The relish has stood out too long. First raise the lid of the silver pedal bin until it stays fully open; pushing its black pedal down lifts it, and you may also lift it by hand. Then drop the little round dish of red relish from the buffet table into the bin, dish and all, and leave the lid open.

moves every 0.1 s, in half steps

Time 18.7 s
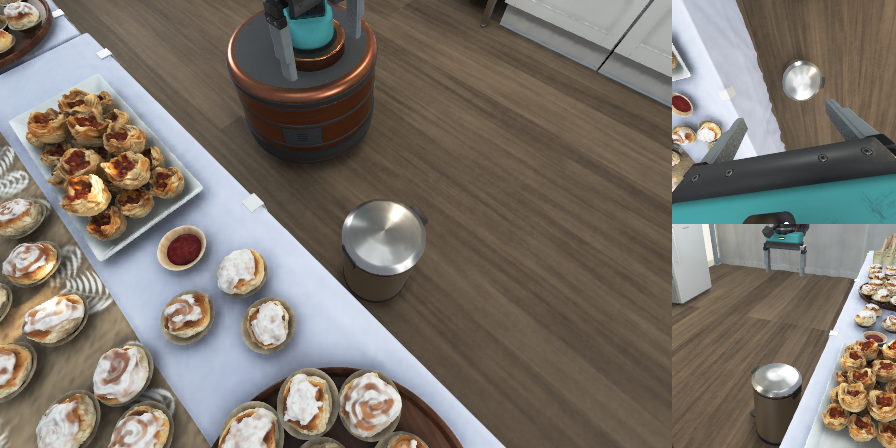C564 R494573354500600500572500570110

R500498502
R511510507502500502500
R525532514503502505500
R548558523506502512500
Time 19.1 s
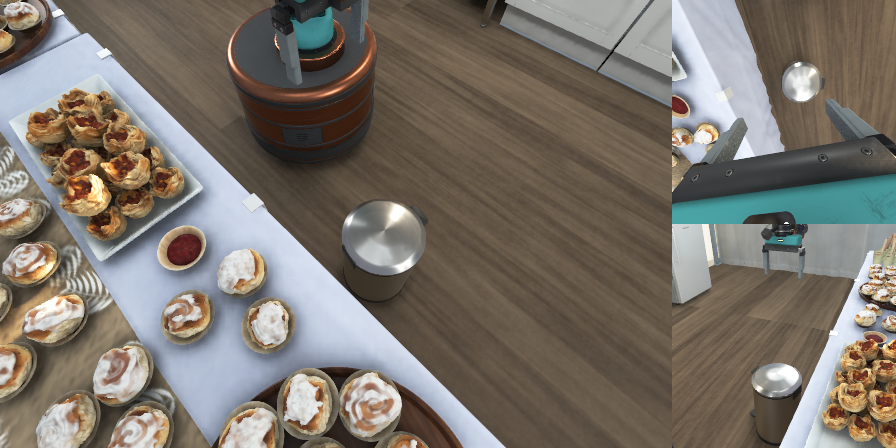C564 R496576355498600501572500569110

R565580529509504516484
R574596534508504520500
R580604535507506522471
R582606537505506524500
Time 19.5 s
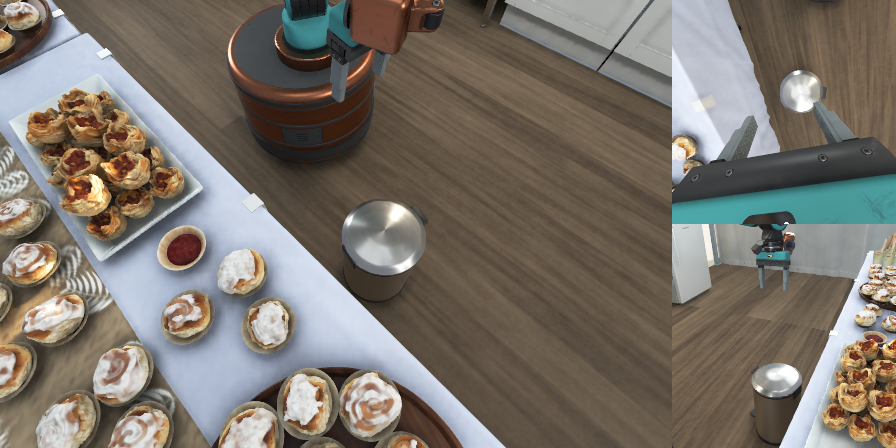C564 R508593360487599506574506567080

R584606538502508525485
R582606535498508526500
R583606533494506527486
R583606533491506529500
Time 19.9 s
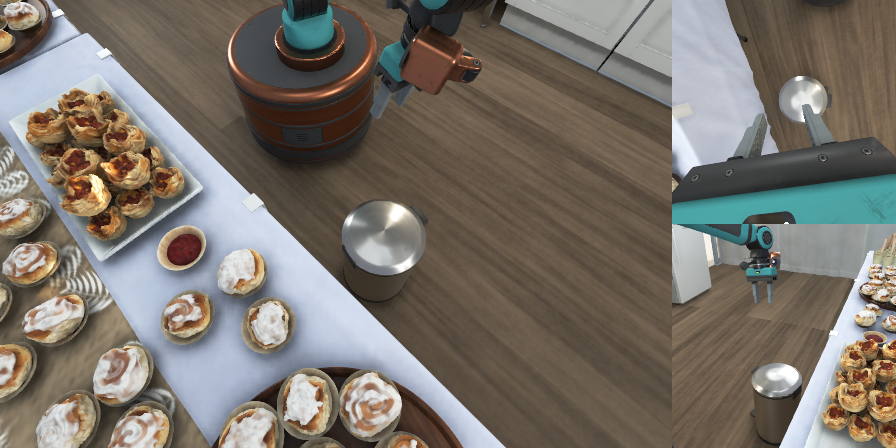C564 R522611365472596506575518564051

R583606533489504528485
R583606531487504528500
R581606531484502525485
R582606529482502525500
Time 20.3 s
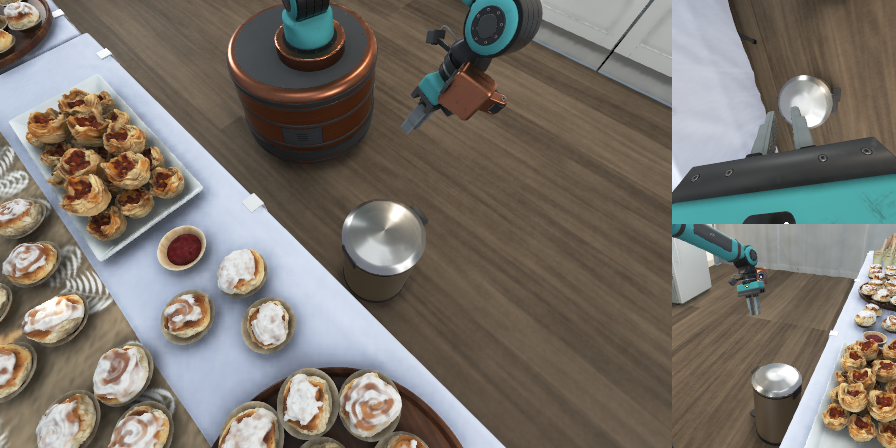C564 R536629370456590500572535560021

R582608529478500524488
R580608527477500521500
R578610526477498519493
R574612525476498517500
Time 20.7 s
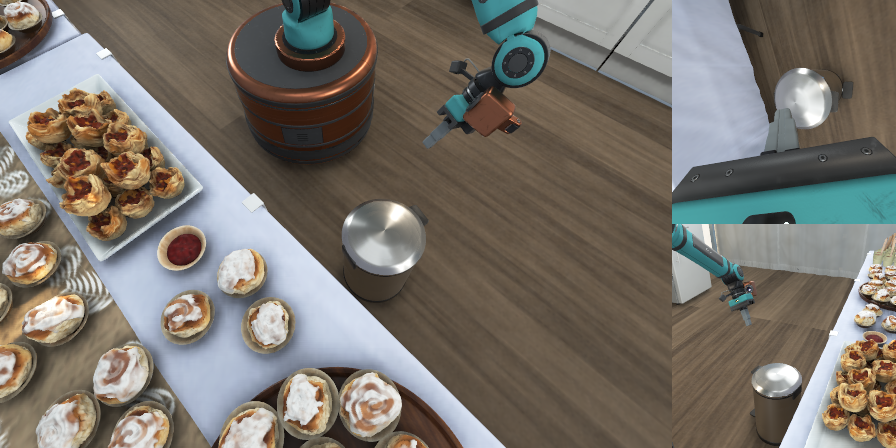C564 R549648374445583489566551555000

R572616525476496515500
R571618522475496513500
R567620520477496511500
R564624517477494509500
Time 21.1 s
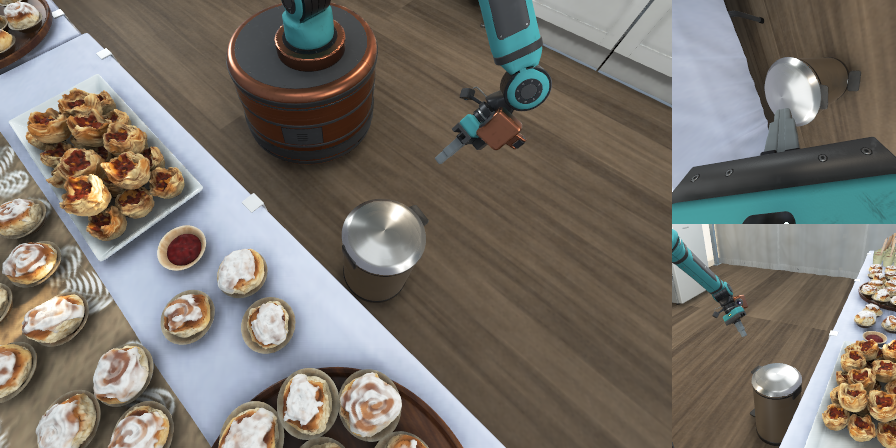C564 R560665377440576478561562549000

R558626517478494507500
R552630514478494505500
R544632512480494506500
R537636509483494504500
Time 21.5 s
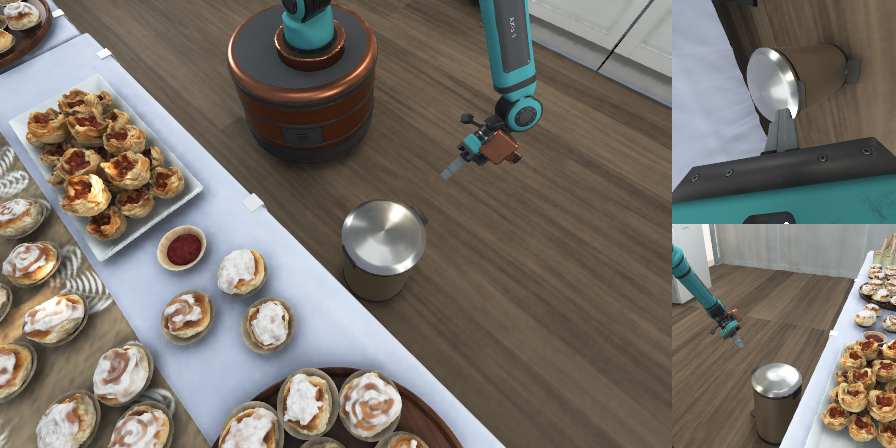C564 R570690379437569466556572542000

R528638504483496502500
R516638500485498501500
R507634497487500501500
R497616495
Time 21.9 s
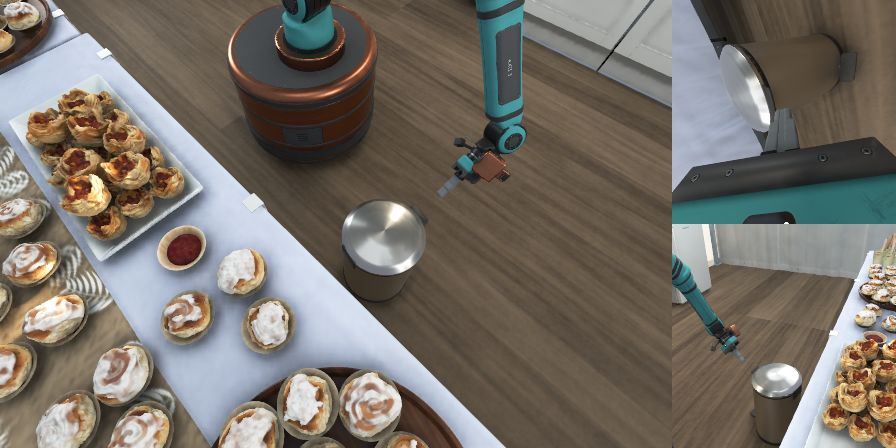C564 R572713379436565460554576537000

R491590494494500501500
R491560494
R493536496
R496518499
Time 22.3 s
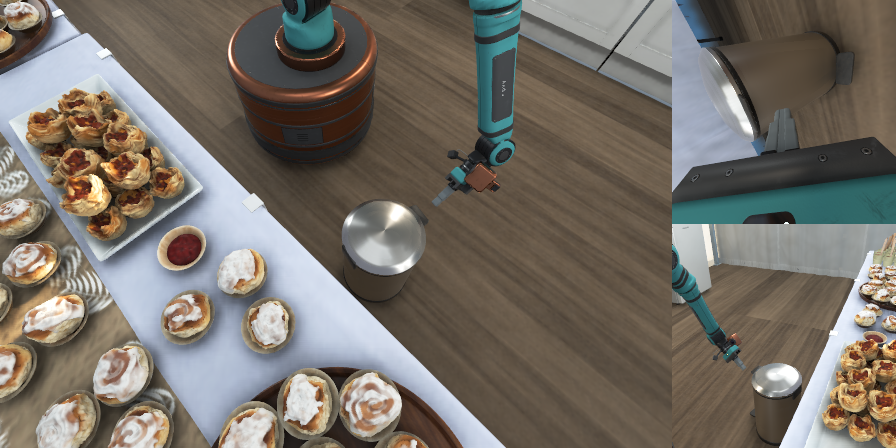C564 R571724378436564458554577535000

R498506500
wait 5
R500496502
hold
hold
R498496500
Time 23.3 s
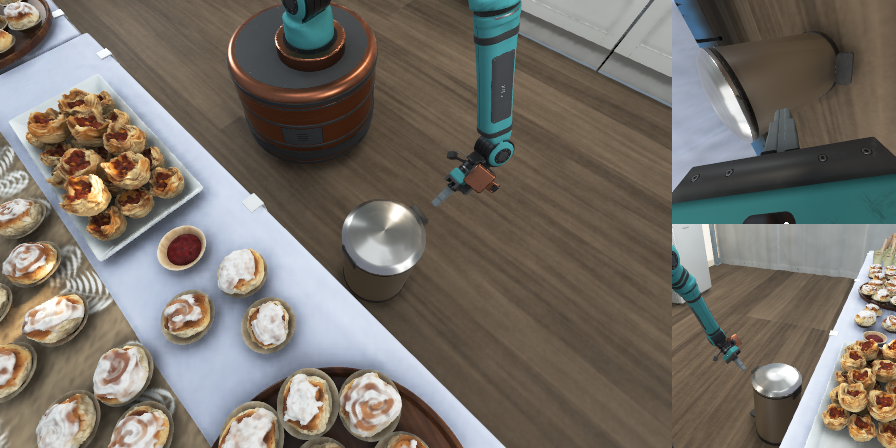C564 R571724378436564458554576535000

hold
hold
R498498498
R489506487
R478514472
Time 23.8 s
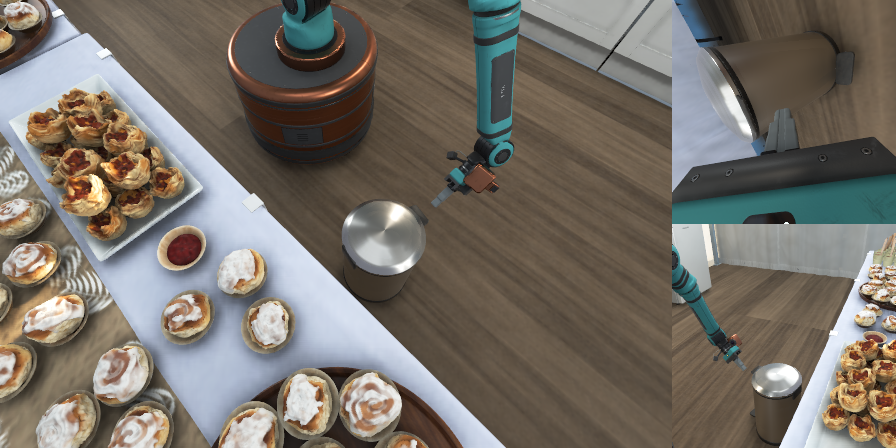C564 R571724378436564458554577535000

R465520463
R460520458
R454514461
R453504463
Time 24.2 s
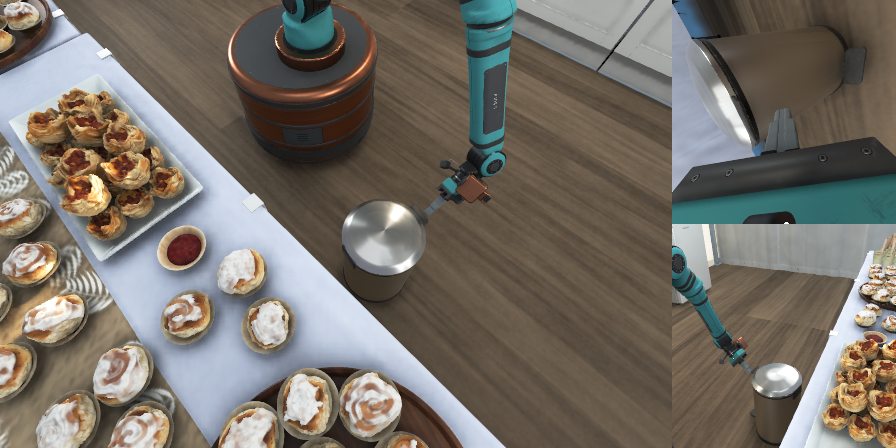C564 R564728371436564458554576535000

R459484472
R470462481
R482442490
R489428495
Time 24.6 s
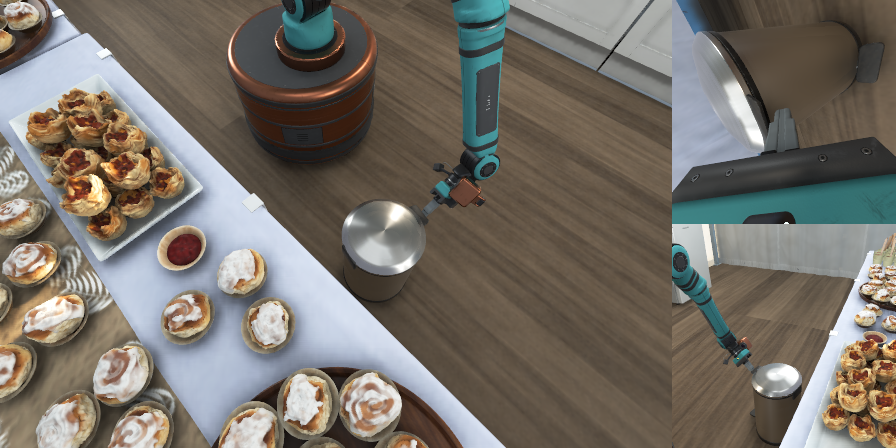C564 R559724367436565458554576535000

R491408496
R487388493
R478372487
R470366481
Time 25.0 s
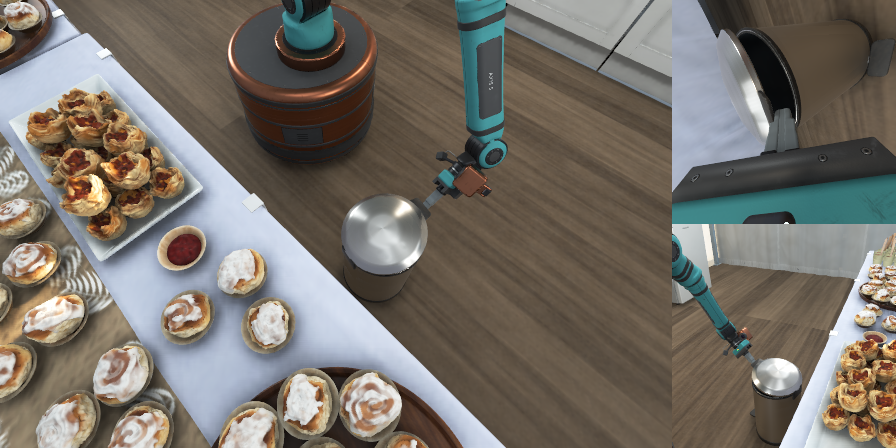C564 R557707366436565458554576535000

R459366474
R449368470
R439374463
R429382459
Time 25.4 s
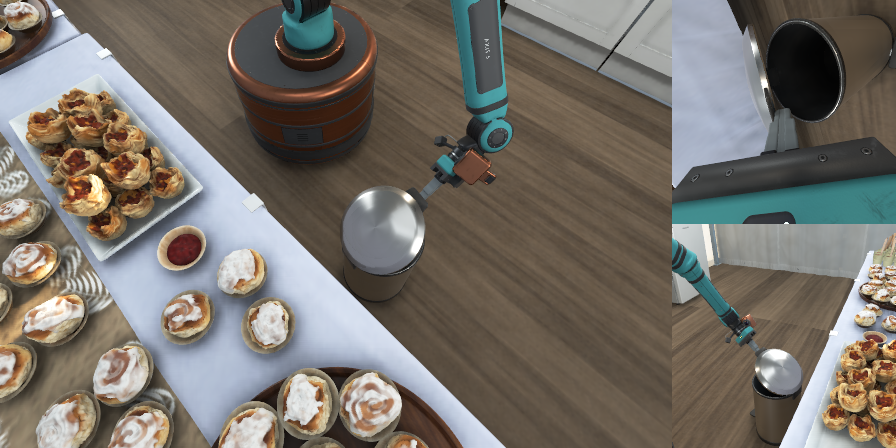C564 R549686361436565458554576535000

R420390455
R413398449
R406408446
R398418442
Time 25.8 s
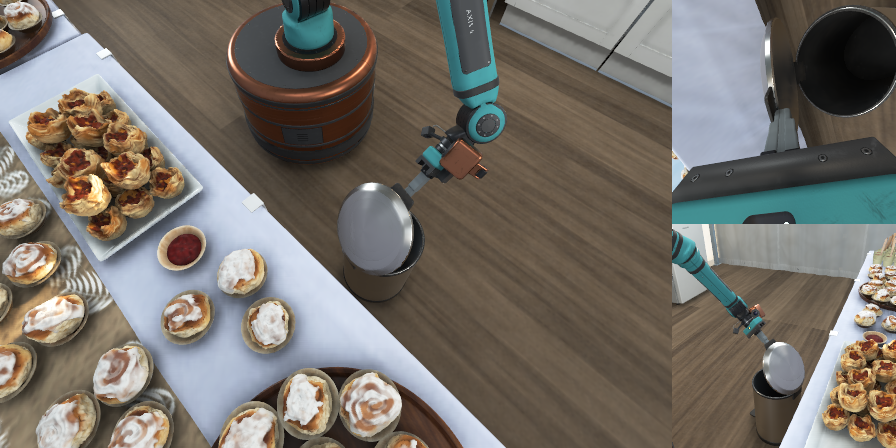C564 R535669353436565458554576535000

R393430439
R390442436
R388456435
R391466438
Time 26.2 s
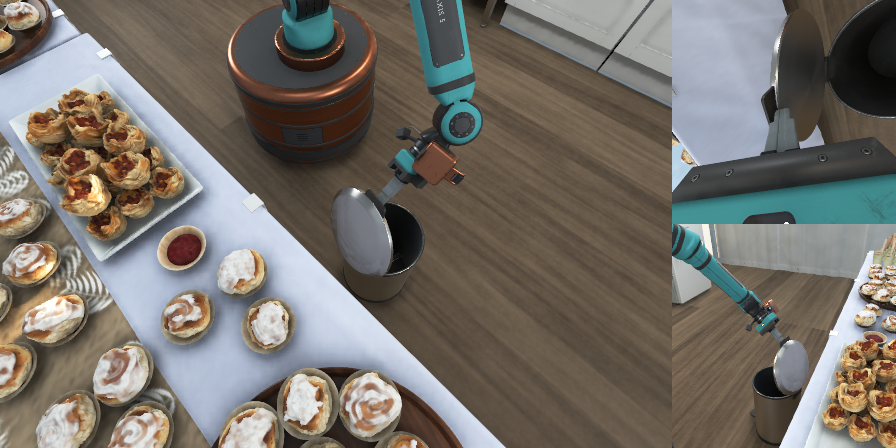C564 R517659343436565458554576535000

R403478447
R422486457
R440492466
R455496473
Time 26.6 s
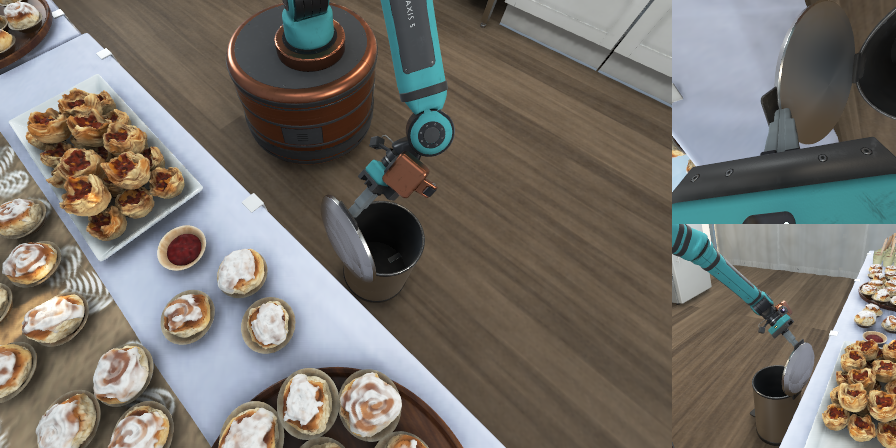C564 R503657335436565459554576535000

R473496484
hold
R496496501
hold
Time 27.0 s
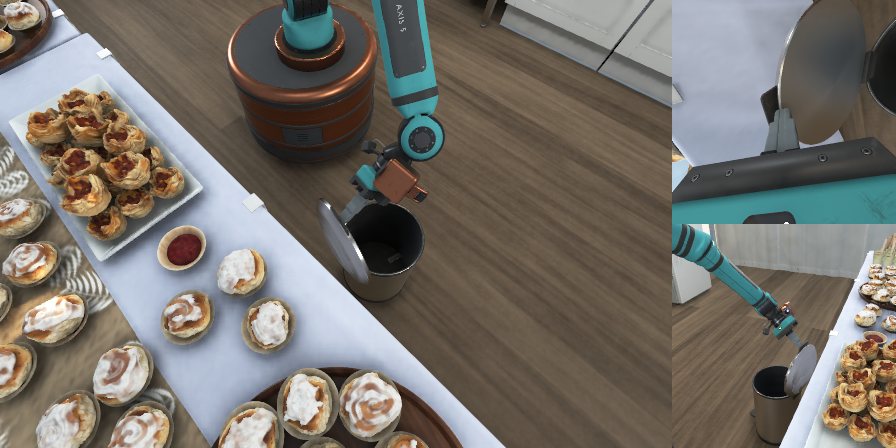C564 R499657332436565458554576535000

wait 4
R502496502
hold
hold
hold
R502470502499502496500
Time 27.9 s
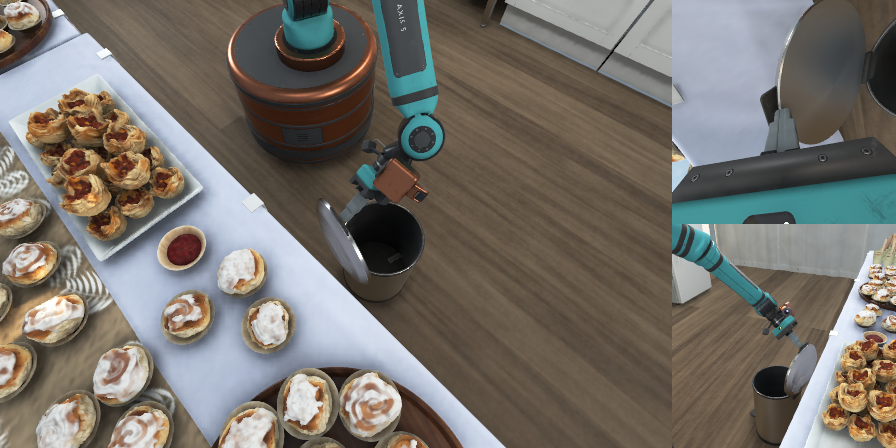C564 R499657333436565458554576535000

R502442502498504491500
R500406502499506485500
R498386502501506480500
R490374498502508474500
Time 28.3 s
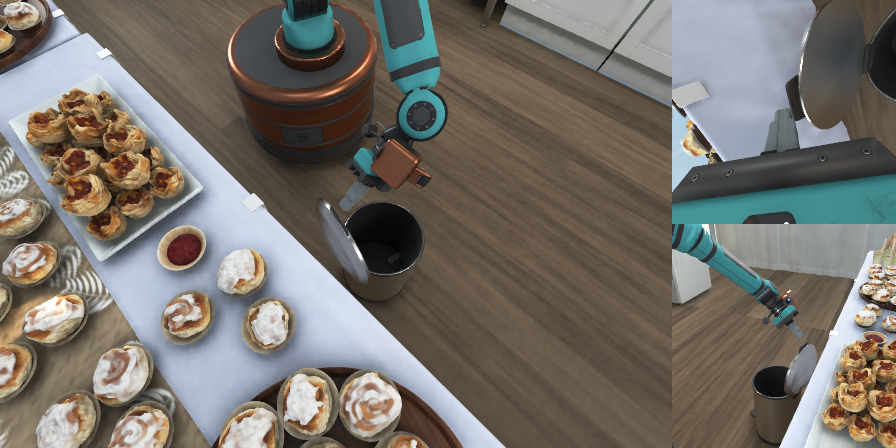C564 R499642333441570460562571533000

R481370496501510469511
R465372490501510467500
R454376485502510466525
R439384480505510462500
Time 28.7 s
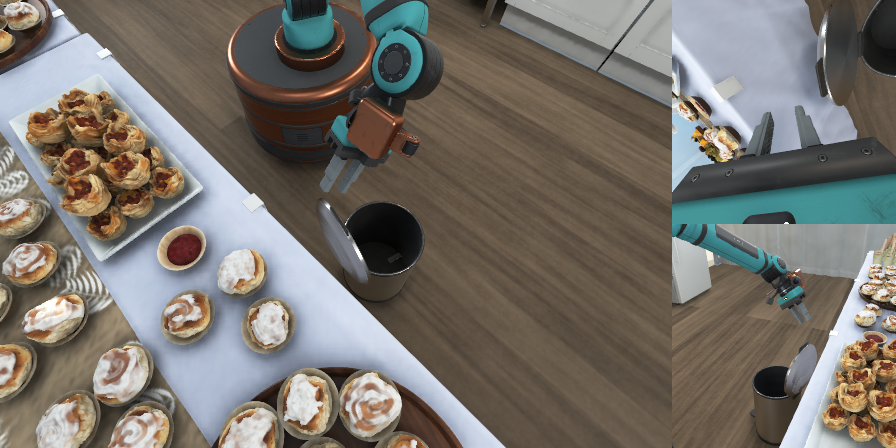C564 R494624331451579464574560530031

R430392476503508460520
R416404471501508459500
R407414468499506461520
R397428466499506461500
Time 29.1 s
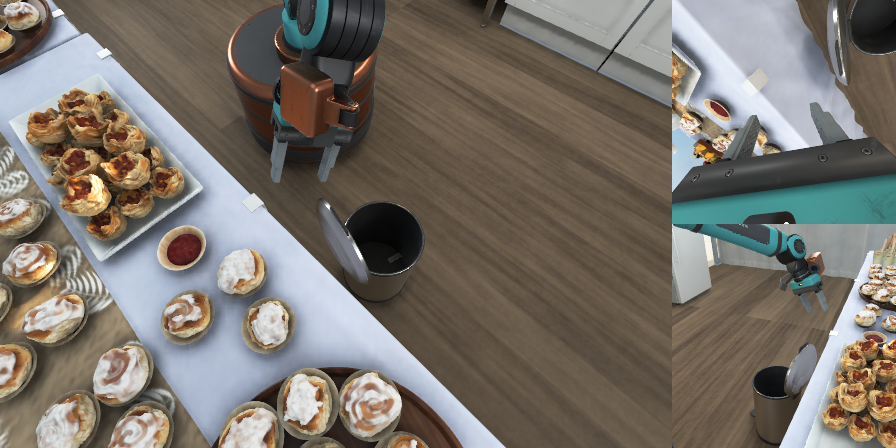C564 R481608326469589467587541527071

R392440463498506463520
R384456459496506462500
R380470458494506464509
R376482457494506466500
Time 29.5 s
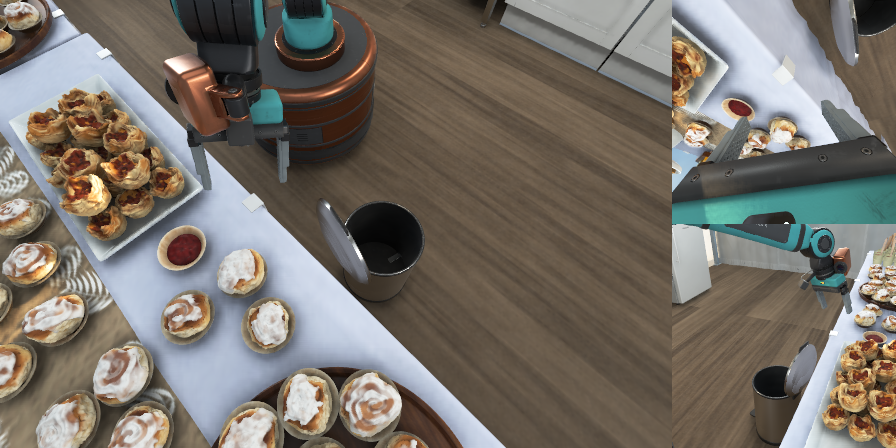C564 R463600320488593466595521524100

R376492457493506470500
R380502458492504473500
R386508459491504477500
R405506468492504482500
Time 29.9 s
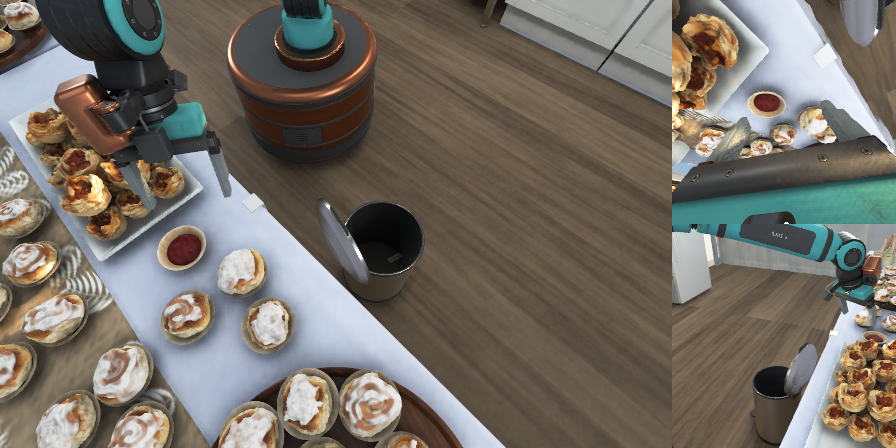C564 R443600312503593463598505520100

R428506475494504488500
R454502485495504493500
R475500492
hold
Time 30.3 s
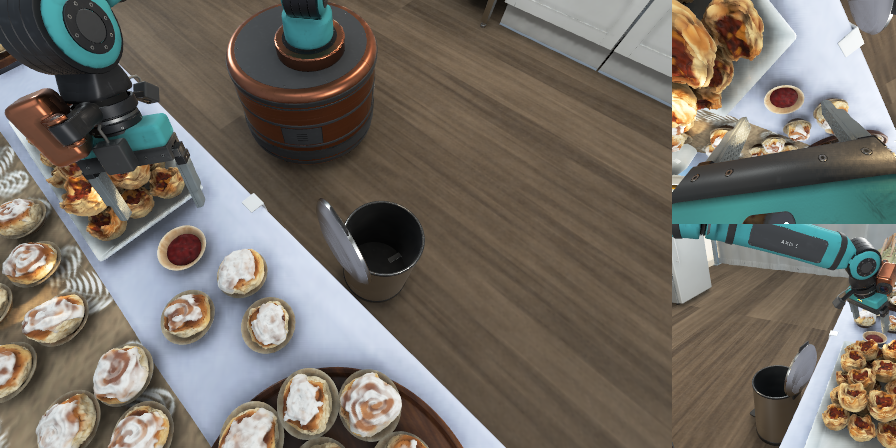C564 R433602309508591460598500518100

R494498501
hold
hold
hold
hold
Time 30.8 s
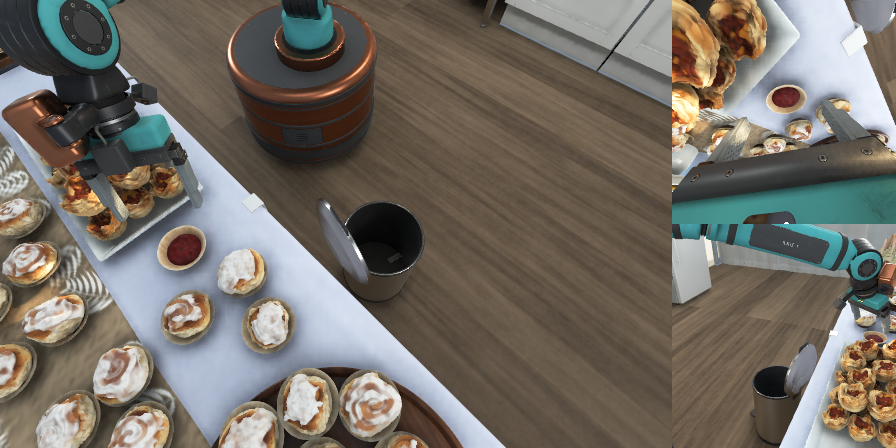C564 R432602309507591460598500518100

R504512491
R509530479
R512550466
R513560462
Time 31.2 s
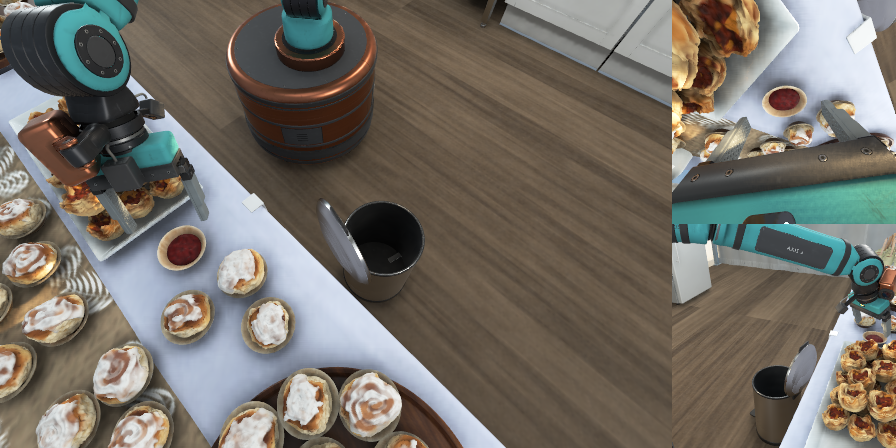C564 R433607305507591460598500518100

R510560465
R508554473
R506544481
R503534486
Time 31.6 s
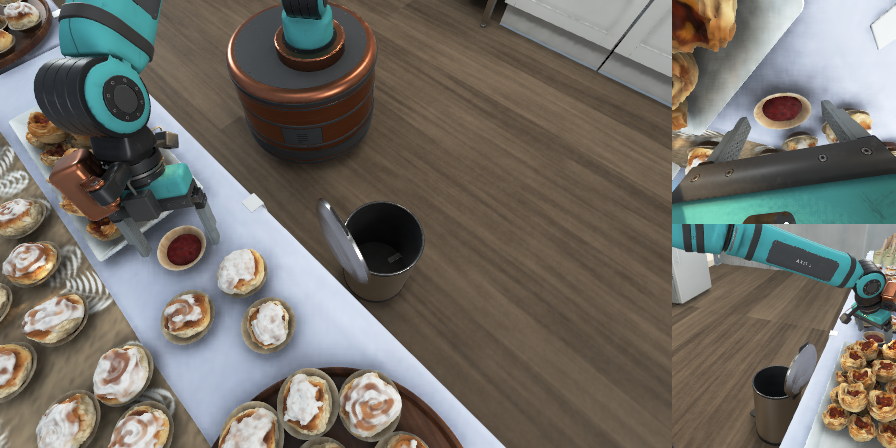C564 R435617300507591460598500518100

R502520492
hold
hold
R502496502500500500497
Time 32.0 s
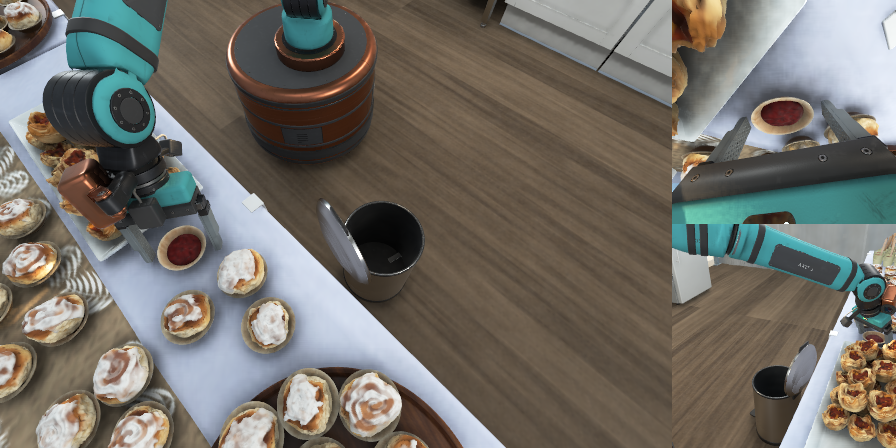C564 R435619299507591460598500518100

hold
R500498502500500500497
hold
R500496502498500500497
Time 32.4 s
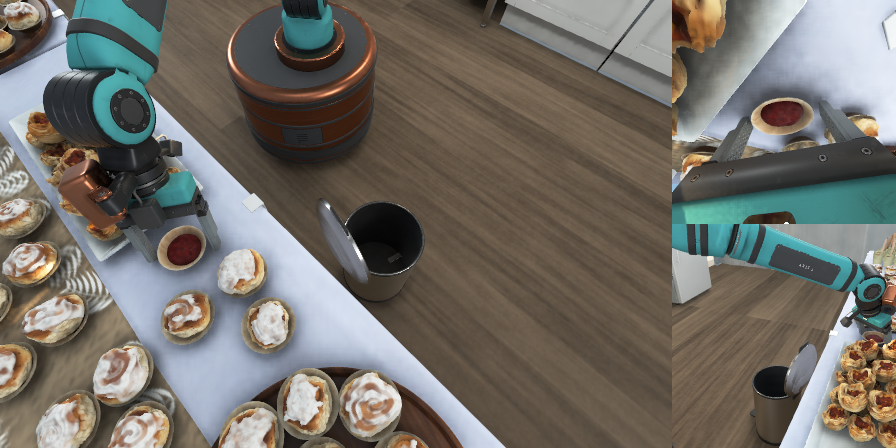C564 R435619299507591460598500518091

hold
R500496502500500500497
R500496502
R500498502500500500497
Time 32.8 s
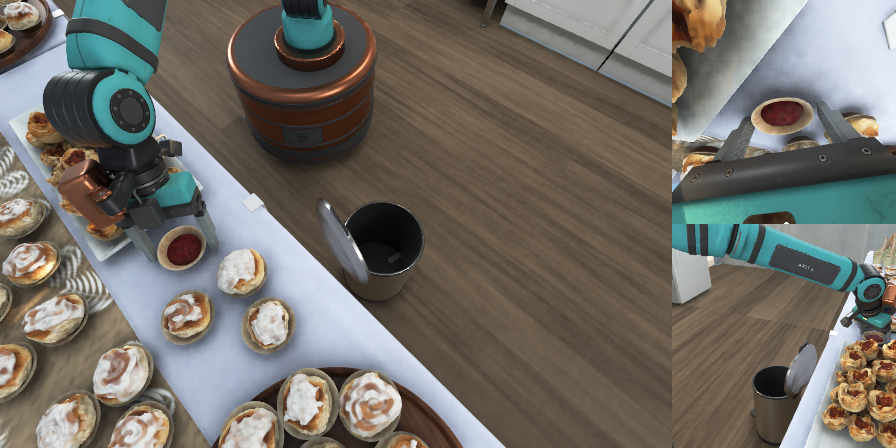C564 R435619299507591460598500518085

hold
R501496504500500500497
hold
R500496502500500500497
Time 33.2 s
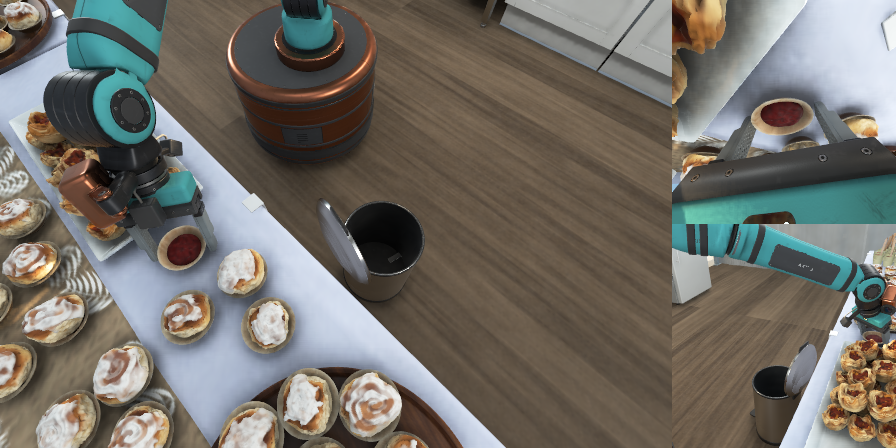C564 R435619299507591460598500518082

hold
R500496502500500500497
hold
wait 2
R502476502
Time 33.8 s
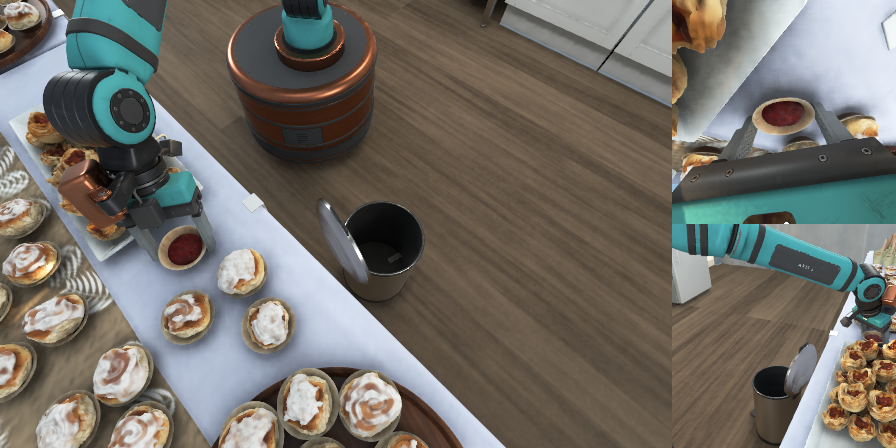C564 R435619299507591460598500518077

R505454503
R520426511
R538412521498498500500
R572422537498494500500
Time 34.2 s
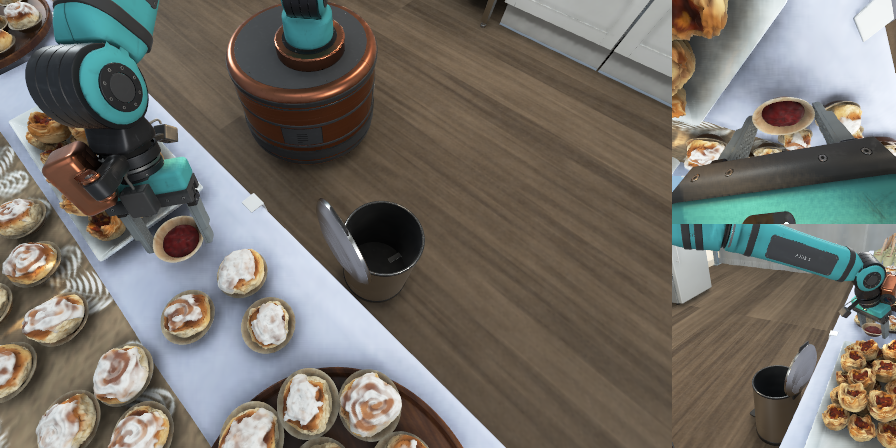C564 R437610300508591460598500518077

R599444551500492500500
R619474562502490500500
R628492566502490500500
R630504569500490500500
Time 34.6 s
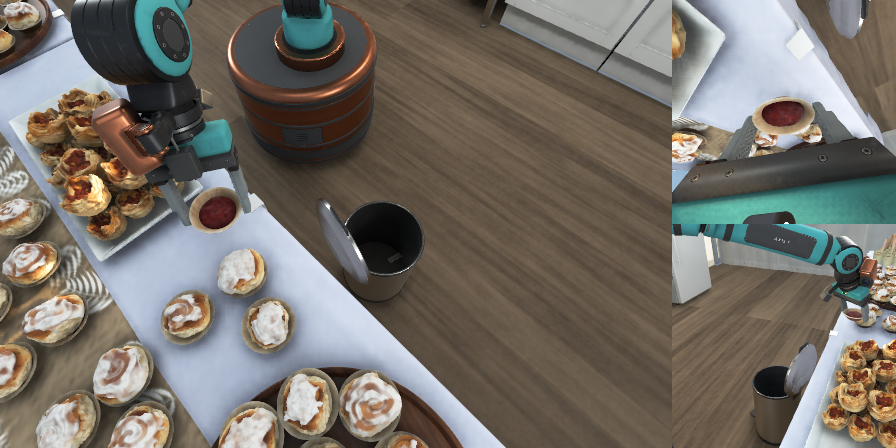C564 R455604309509591460597500523077

R630514569500492500500
R626526568502494500500
R623538565
R619550564502496498500
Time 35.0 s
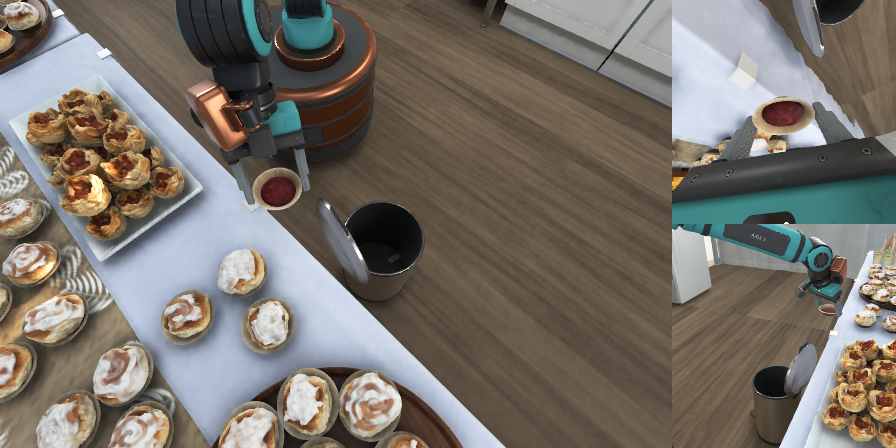C564 R477608319510592461596501527077

R615560563
R611570562502498498500
R607578560
R602586558
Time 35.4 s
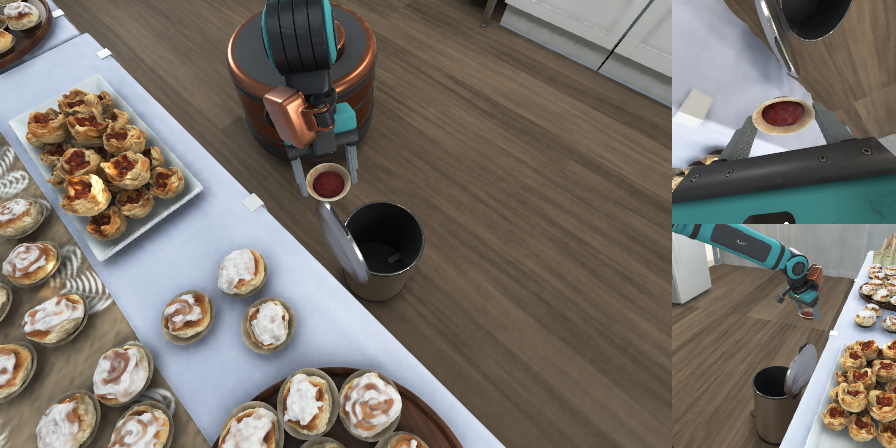C564 R494618328511592462596500528077

R596590557502500500500
R592596554
R587602551502498500500
R581608547
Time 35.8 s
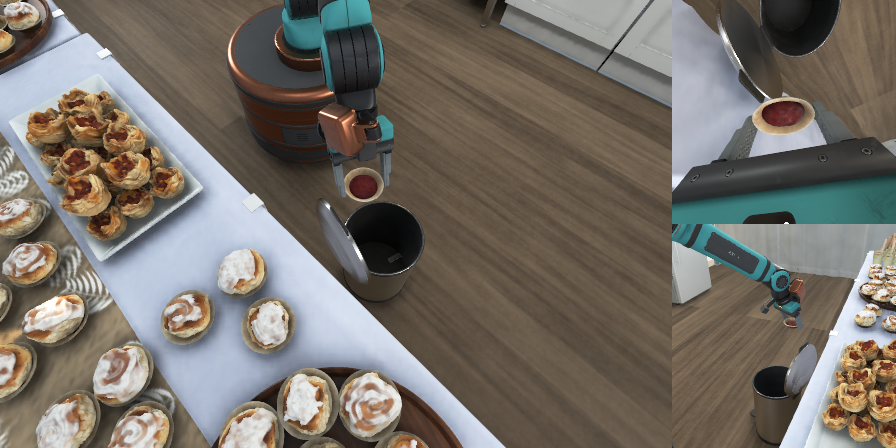C564 R510633337510592463596500528077

R574614544
R567620538
R560626534502498500500
R551628528
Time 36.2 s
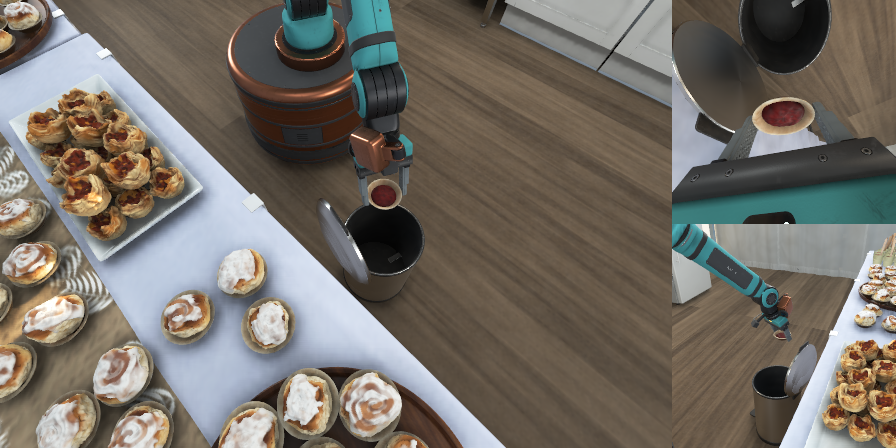C564 R523656344510593464596500529077

R544632524
R537634519500498498500
R531638515500496498500
R524640510
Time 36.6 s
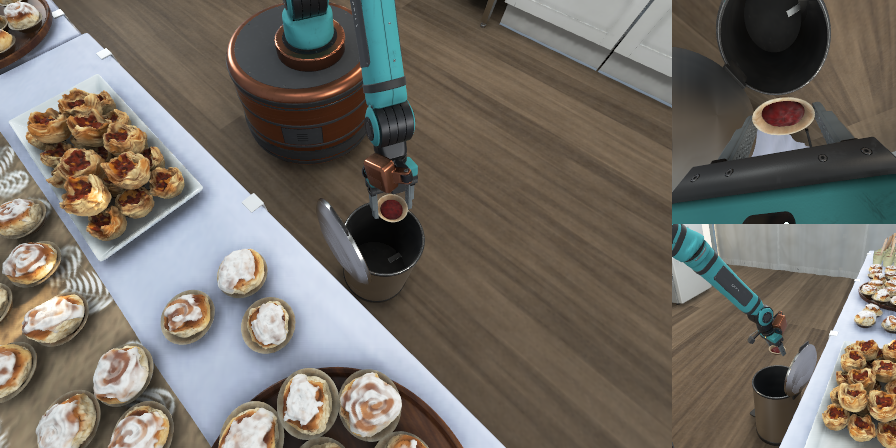C564 R530679347511593465595500530077

R519640506500496500500
R513640505
R510640502
R506636501
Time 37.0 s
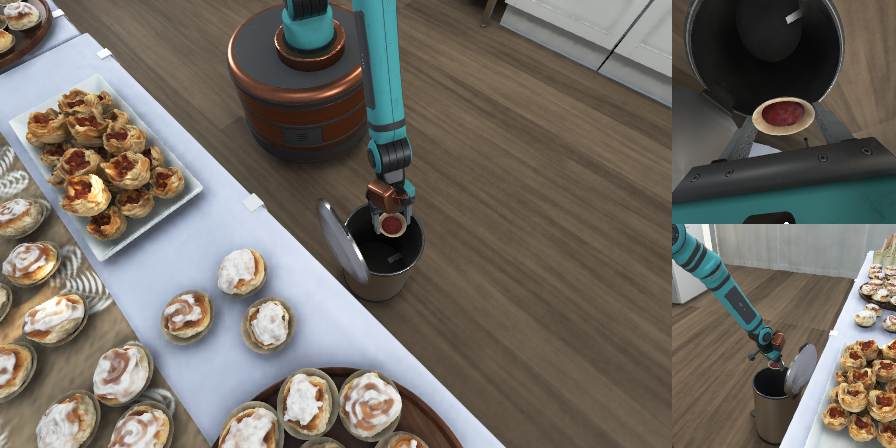C564 R533703347512593465595500531077

R502628498
R500608498
R500584498
R500548498
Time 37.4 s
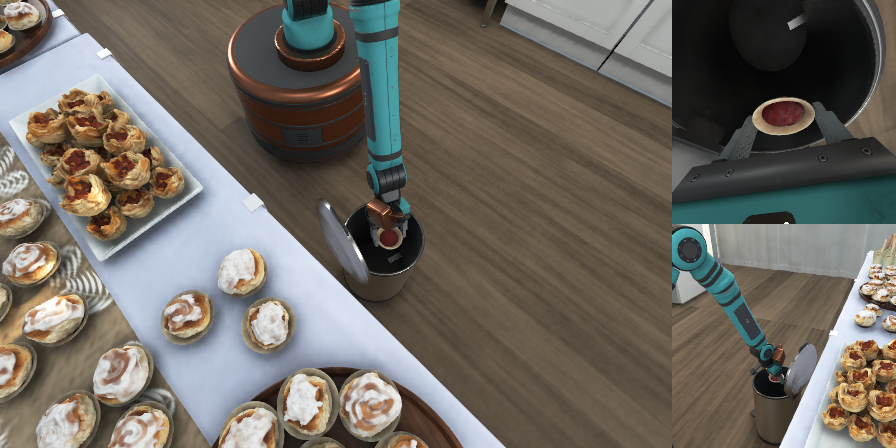C564 R533723347512593465595500531077

R500520500
hold
R500498502
hold
hold
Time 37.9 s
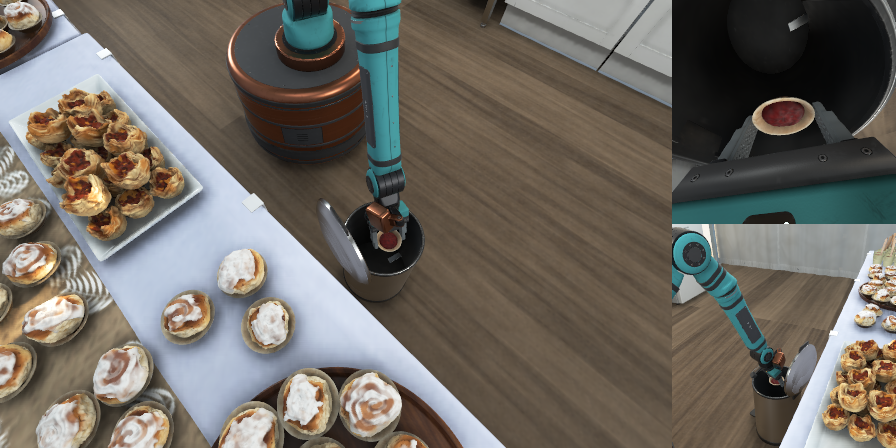C564 R533726347512593465595500532077

R500496500500500500533
hold
hold
hold
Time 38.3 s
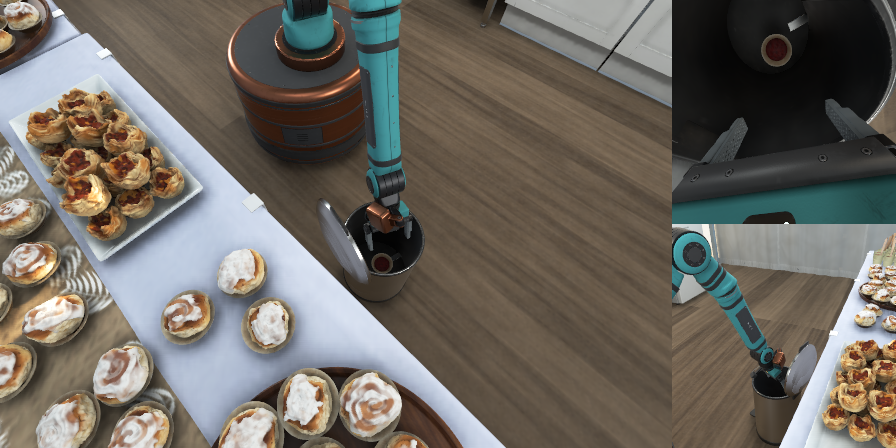C564 R533726347512593465595500531110

R499482504
R496456507
R494424517
R492396525
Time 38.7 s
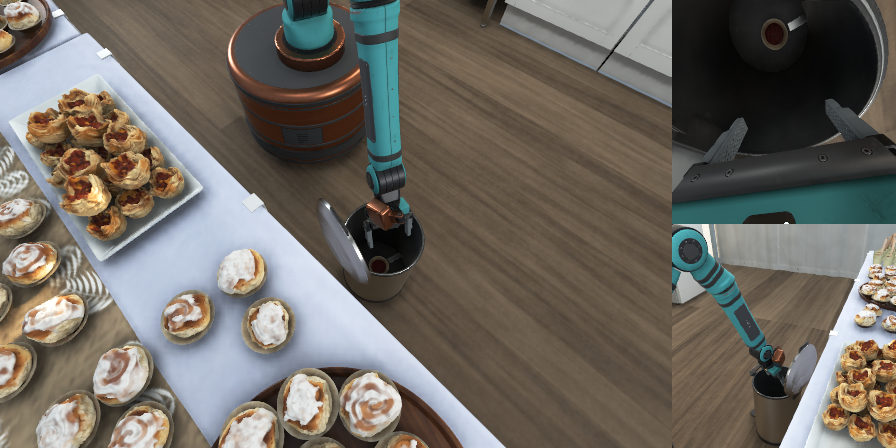C564 R533721348512593465595500531110

R494376536
R496368546498498500500
R498368555498496500500
R500372564498496500500
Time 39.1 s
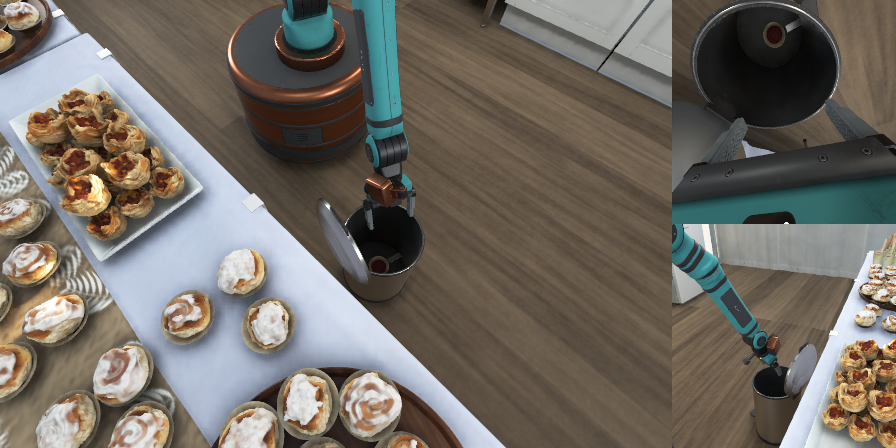C564 R532700355512593464595500532110

R500378570498494500500
R501384574
R500398572498496500500
R502414562
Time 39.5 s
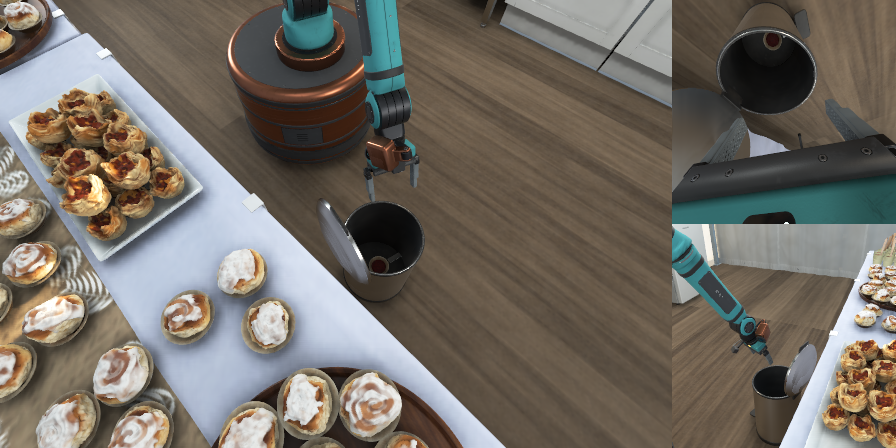C564 R532681366513592463594500535110

R502440544500498500500
R502466525
hold
R499494504
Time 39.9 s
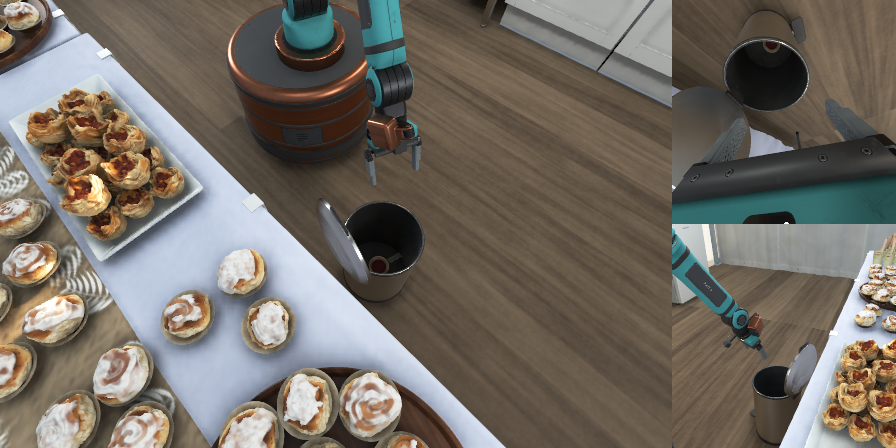C564 R533674372514592463593500536110

hold
hold
hold
hold
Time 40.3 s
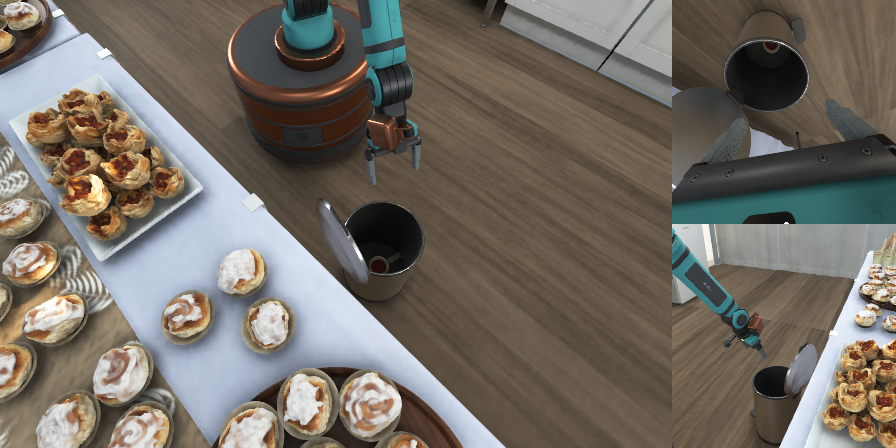C564 R533673372514592463593500536110

hold
hold
hold
hold
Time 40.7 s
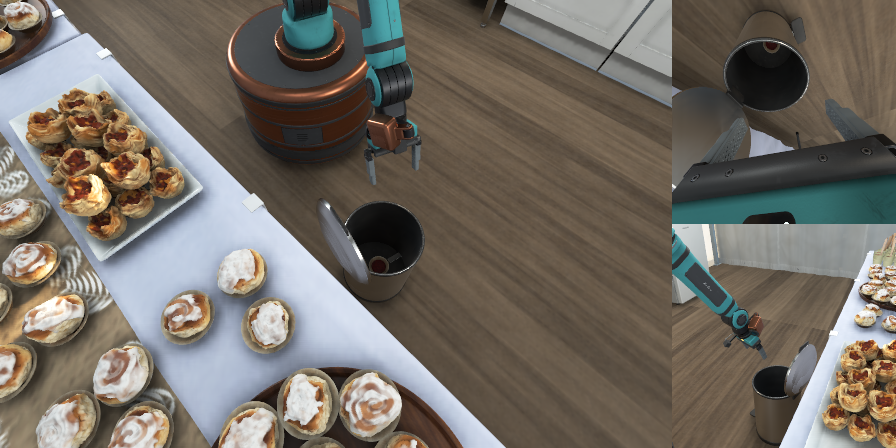C564 R533673372514592463593500536110

done
